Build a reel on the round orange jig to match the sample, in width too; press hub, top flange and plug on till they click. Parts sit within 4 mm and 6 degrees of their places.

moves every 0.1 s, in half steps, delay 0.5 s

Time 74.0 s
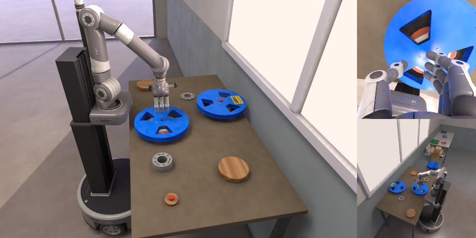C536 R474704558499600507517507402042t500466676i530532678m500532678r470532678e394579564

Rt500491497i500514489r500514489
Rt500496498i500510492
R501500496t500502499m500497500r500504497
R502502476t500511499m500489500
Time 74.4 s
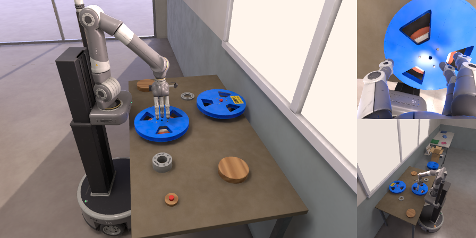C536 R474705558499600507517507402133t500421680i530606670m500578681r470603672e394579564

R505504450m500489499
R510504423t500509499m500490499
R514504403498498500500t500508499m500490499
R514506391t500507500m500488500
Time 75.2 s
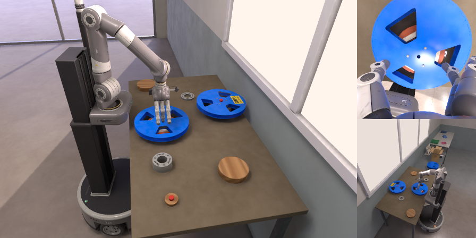C536 R476705545499600507517507402132t500420676i530625657m500576678r470625657e398579562

R515506385t500508499m500488500
R515506385496500499500t500509500m500488495
R515508385496498499500t500509500m500488490e541518444
R513506386496498499500t500510500m500487483e538520440
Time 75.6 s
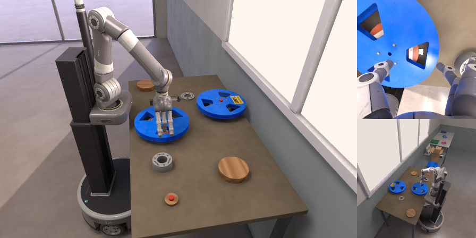C536 R479707520499600506518506402109t500429676i530625657m500561678r470625657e407580555

R513506384t500510500m500488487
R515506387496500499500t500510500m500489492
R517506387496498499500t500512493m500497498
R515506385t500512488m500496499
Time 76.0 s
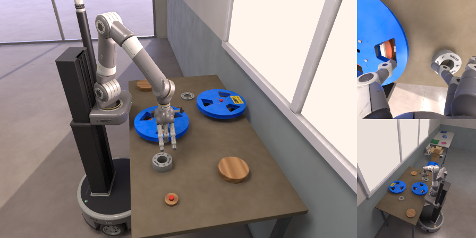C536 R483708495499600505519505402084t500438676i530625657m500545675r470625657e419583544

R515506385496500497500t500512485
R515508387496500497500t500512487
R514506389496498499500t500509492m500499500
R515506387496498499500t500505499
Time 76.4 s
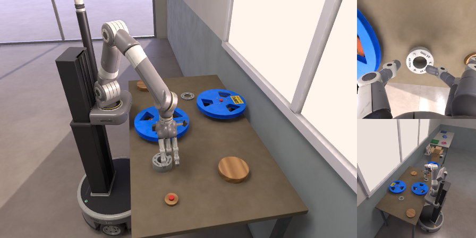C536 R486709470499600504521504402058t500449676i530625657m500530660r470625657e428588530

R515508387t500498504i500498501m500491497r500497503
R513522397496500497500t500494504i500500499m500499500r500499500
R512536413496498497500t500503499i500501499
R507544448m500504502r500501499
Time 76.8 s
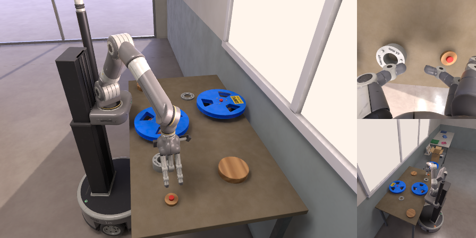C536 R489711447499600503521503402041t500463661i530625657m500528660r470625657e436598516

R504542480r500503497
R502524498r500503497
R502508502r500505496
hold
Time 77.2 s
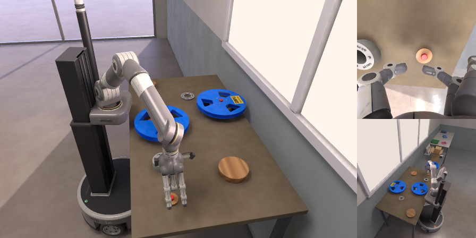C536 R492713423499600501522502403035t500466661i530623658m500523658r470624658e442613501

Rr500505496
Rr500504497
Rr500502498
hold
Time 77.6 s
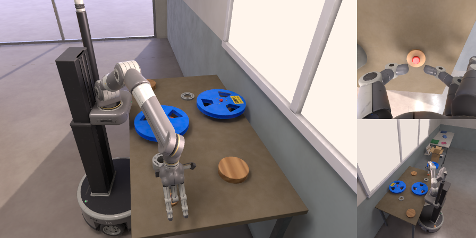C536 R493722416500600501523501403034t500470658i530625657m500527660r470620661e444621495

hold
R500520498r500502498
R500538498e500514490
R498544498498502502500e500514490
R498536500
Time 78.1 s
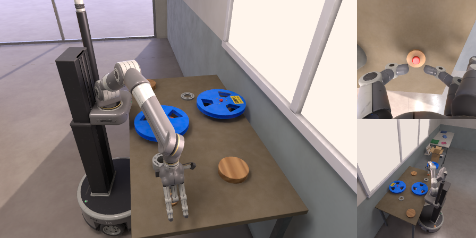C536 R494722416500600500523500403033t500470658i530625657m500527660r470625657e444620495

R500520502500500500500
hold
hold
hold
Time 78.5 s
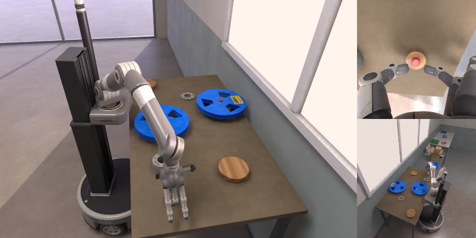C536 R494726415500600500523500403033t500470658i530625657m500527660r470623659e445622494

hold
hold
hold
Rt500508500m500491500r500502498
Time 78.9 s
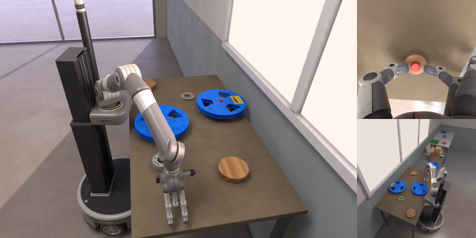C536 R494731415499600500522500403033t500470658i530625657m500527660r470623659e445624493

Rt500512500m500488500
Rt500511500m500488500
Rt500509500m500494500
Rt500497499m500497498
Rt500500496i500495504m500491494r500499500
Rt500503495i500493506m500486492r500496504
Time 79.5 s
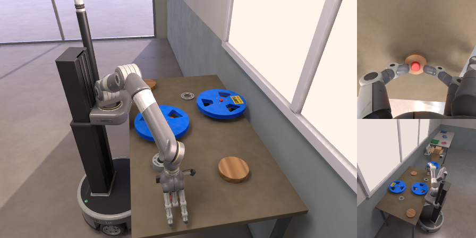C536 R493731415500600500522500403031t500471658i530625657m500526660r470623659e445624493

Rt500506495i500493506r500493506
Rt500510495i500492506m500487494r500493505
Ri500492506r500493505
Ri500492506m500487494r500493505
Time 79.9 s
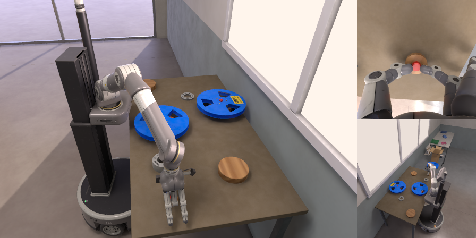C536 R493731415500600500522500403016t500478659i530625657m500517660r470622659e445624493

Ri500492505m500486493r500493505
Ri500492505r500494504
R500486500i500492505r500498501
R500460500i500492505r500501499
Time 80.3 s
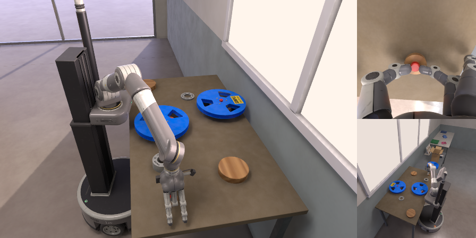C536 R493731415499600500522500403016t500476658i530617663m500516659r470615665e445624493

R497436516i500494503r500499500
R494422544i500497501r500497502
R490432577i500498500r500495502
R489462604i500497501r500496502
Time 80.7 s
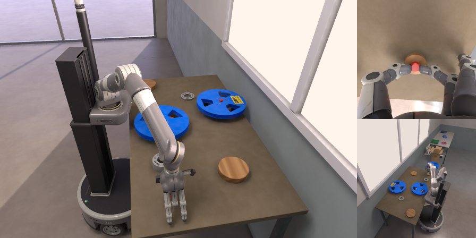C536 R493731415499600500522500403016t500477658i530606671m500516660r470606672e445624493

R486488619i500496502
R485496623r500496502
R483494623
R485494623
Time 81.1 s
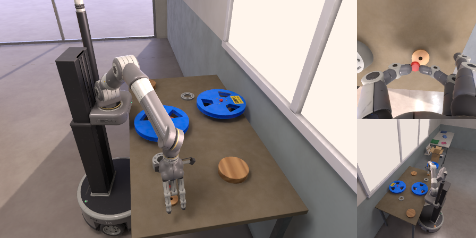C536 R493719420500600500522500403016t500477658i530599675m500516660r470605672e443616498

R486496621r500497501
R486496621
R486496621
R485496623r500498500
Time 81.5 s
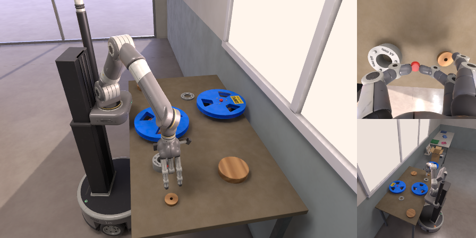C536 R489714448500600499522499403016t500477658i530595676m500516660r470600674e437599515

R486494621
R486494621
R486496621
R486496621
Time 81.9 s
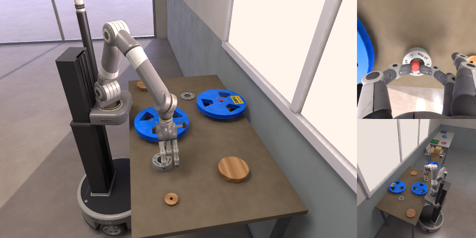C536 R486713475500600499522499403016t500477658i530595676m500516660r470596676e429589531

R485496623502498500500
R486496621
R487496617
R487498616
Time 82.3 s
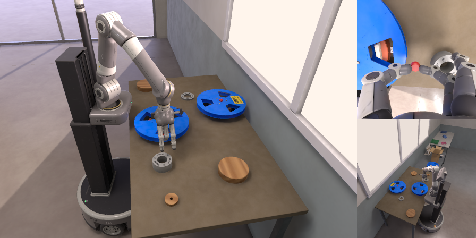C536 R482712502500600499522499403016t500477658i530595676m500516660r470594676e419583545

R489508596
R493522562
R499522530
R502510511
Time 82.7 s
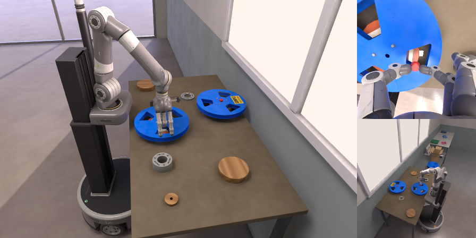C536 R478711529500600499523499403016t500477658i530595676m500516660r470594676e407580555

hold
R500500500
hold
Ri500509495m500486493r500509496
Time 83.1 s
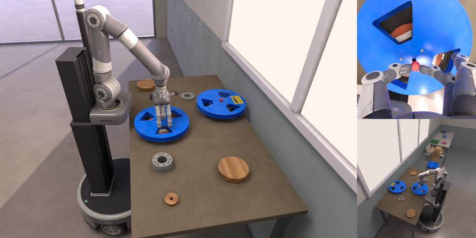C536 R476713546500600499523499403016t500477658i530595676m500516660r470594676e402579560

hold
Ri500509495r500509495
Ri500509495r500509495
Ri500509495r500509495
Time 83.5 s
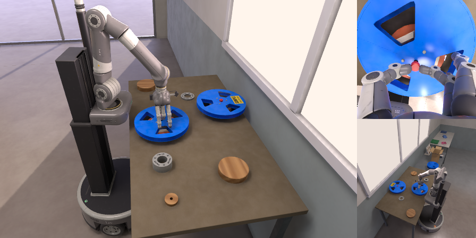C536 R476714547500600500523500403016t500477658i530595676m500516660r470594676e403579559

Ri500509494r500509495
Ri500508494r500509494
Ri500508494r500508494
hold
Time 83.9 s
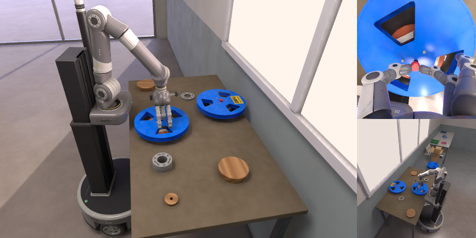C536 R476714547500600500523500403016t500477658i530603672m500516660r470602672e403579559

hold
R498512498
R498522498
R500522498
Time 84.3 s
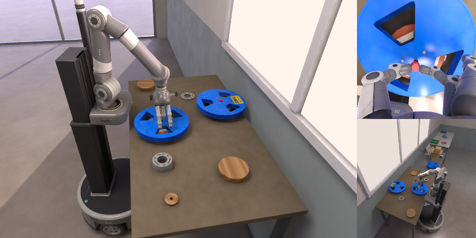C536 R476714547500600500523500403016t500477658i530614665m500516660r470614665e403579559

R500514500
R500512500
R500516500
R500518500
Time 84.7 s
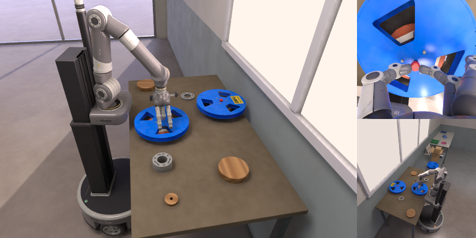C536 R476716547500600500523500403016t500477658i530619662m500516660r470618662e404579559

R498520500i500506495r500505496
Rt500508497m500489495
hold
Ri500503497r500503497
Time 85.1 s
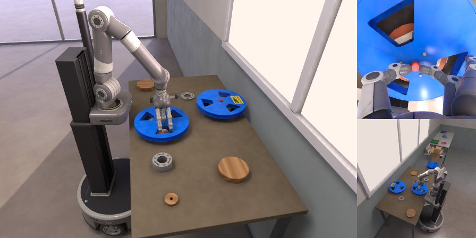C536 R476719547500600500523500403016t500477657i530619662m500516660r470618662e407580558

hold
hold
R500506500t500504498m500494498r500501500
R500500500t500500499i500499501m500499500r500499501
